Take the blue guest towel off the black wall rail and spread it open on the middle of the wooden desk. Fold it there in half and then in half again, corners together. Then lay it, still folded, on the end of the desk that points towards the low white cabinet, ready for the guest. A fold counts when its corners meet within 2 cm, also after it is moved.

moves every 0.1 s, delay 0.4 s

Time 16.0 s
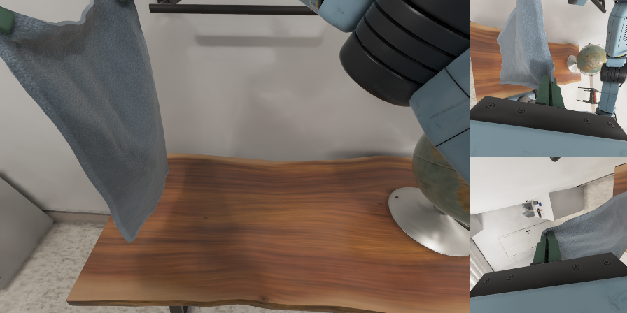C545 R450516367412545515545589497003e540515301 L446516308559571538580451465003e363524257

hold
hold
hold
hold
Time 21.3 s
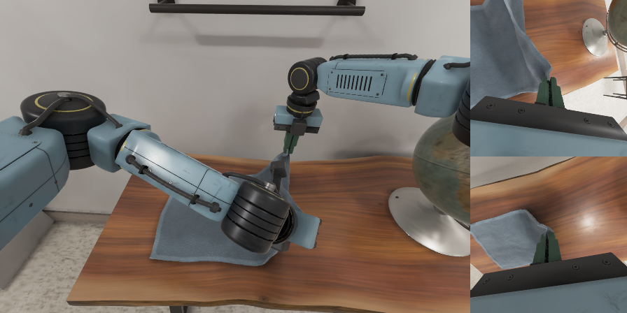C545 R541608361497600495600502491003e581533303 L537608301552579533579470446003e438550313

R537532498499499490500 L538534500506510499500
R532529498499500491500 L532530500505509499500
R526523499499500493500 L526524501504507499500
R521519499499499494500 L521519501504506499500
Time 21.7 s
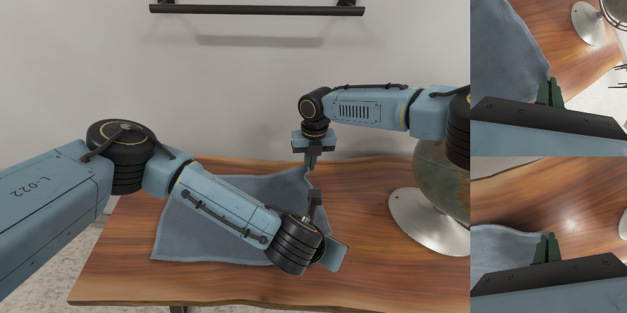C545 R559624359513599491599486492003e582541302 L554623300558575531570474433003e455560309

R517515499499500495500 L517516501503505500500
R514512499499500496500 L514513501502504500500
R508507500500500497500 L508507501
L502502500
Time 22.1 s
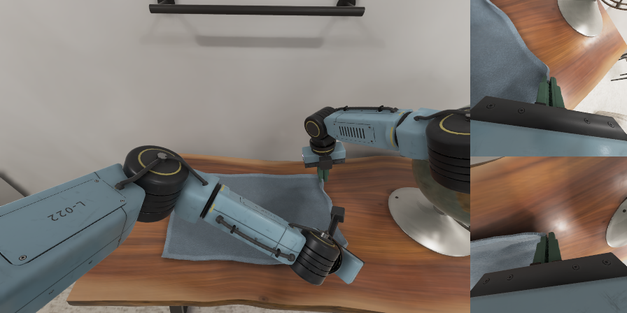C545 R575638358527596489596472493003e581550302 L570637299564572528559478422003e467569302

L500500500501500500500
hold
hold
hold
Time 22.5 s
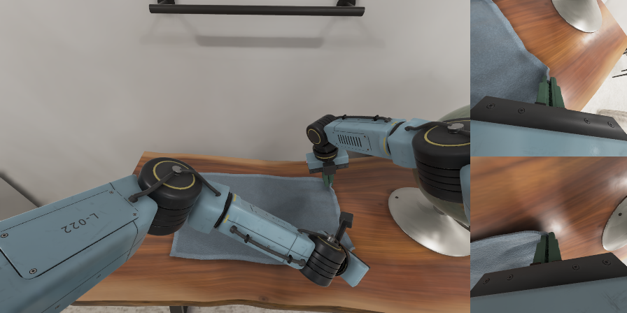C545 R580642358532594488594467493003e579555301 L575642299565571527555480419003e472572298

R500500500500500500527 L499500500500500500527
hold
hold
hold
hold
